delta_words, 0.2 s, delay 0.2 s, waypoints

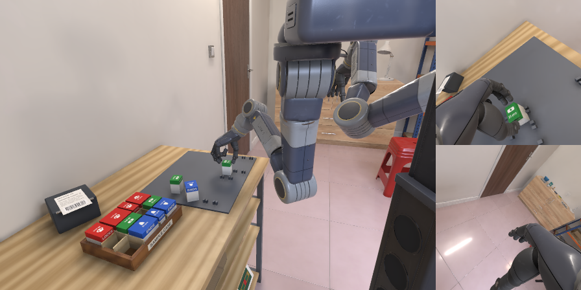R 464 201 972, 0 100 0, 2 0 100, 96, tips 15 -12 123, 21 106 124, 4 106 125, -13 107 122, -28 104 102. L 14 412 875, 0 100 0, 96 0 -29, 40, tips 15 -20 124, 24 -74 125, 6 -74 125, -10 -40 67, -22 -39 60. Base. Camera 1259, -2 37 93, 100 5 0

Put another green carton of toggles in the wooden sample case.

R right 0 tipaway 0 L right 1 down 9 near 1 tipaway 0 close 14t500493500i500507500m500508500r500500500l501500500 B500500500
